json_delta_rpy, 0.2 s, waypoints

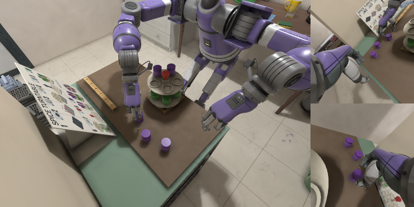R 637 73 89, 0 0 -100, 65 76 0, 50, tips 15 14 124, 24 79 126, 6 80 125, -10 40 66. L 526 360 204, 0 0 -100, -92 39 -1, 50, tips 15 -14 125, 24 -79 126, 7 -80 126, -10 -41 66. Base. Camera 845 431 652, -41 -47 -79, -73 68 -3

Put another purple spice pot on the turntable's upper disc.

{"right": {"position": {"x": 0.0, "y": 0.0, "z": -6.9}, "thumb": {"thumb_x": 0.1, "thumb_y": -0.2, "thumb_z": 0.0}, "index": {"index_x": 0.0, "index_y": 0.2, "index_z": 0.0}, "middle": {"middle_x": 0.0, "middle_y": 0.4, "middle_z": 0.0}, "ring": {"ring_x": 0.0, "ring_y": -0.2, "ring_z": -0.5}}, "left": {"position": {"x": 0.4, "y": -0.4, "z": 0.0}, "rotation": {"roll": 0.2, "pitch": 0.0, "yaw": -0.1}, "thumb": {"thumb_x": 0.1, "thumb_y": 0.3, "thumb_z": 0.0}, "index": {"index_x": 0.0, "index_y": -0.2, "index_z": 0.0}, "middle": {"middle_x": 0.0, "middle_y": -0.1, "middle_z": 0.0}, "ring": {"ring_x": 0.0, "ring_y": 0.0, "ring_z": 0.1}}, "base": {"forward": 0.4, "left": -0.4, "turn_left": 0.0}}
